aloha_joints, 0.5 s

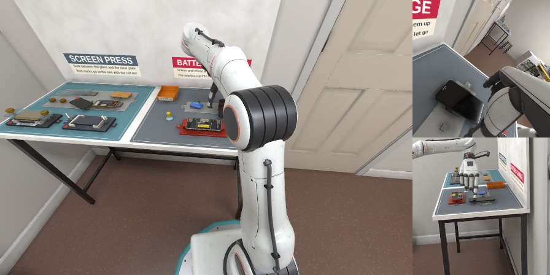R joints -11 22 70 -81 131 61, 613 -21 54, -4 1 -100, -22 -98 0, 94, tips 21 -12 176, 21 147 177, 9 62 106, -14 57 94, -30 55 84. Torso joints 188. Camera 22 146 457, 70 -9 -71, -12 -99 0
[-0.191, 0.387, 1.215, -1.421, 2.292, 1.065, 0.69, 0.021, -0.012, 0.176, 0.021, 0.147, 0.177, 0.009, 0.062, 0.106, -0.014, 0.057, 0.094, -0.030, 0.055, 0.084, 0.188]

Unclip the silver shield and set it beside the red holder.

[-0.324, 0.301, 1.314, -1.431, 2.348, 1.171, 0.43, 0.021, 0.015, 0.177, 0.021, 0.123, 0.178, 0.009, 0.062, 0.106, -0.014, 0.057, 0.094, -0.030, 0.056, 0.084, 0.188]
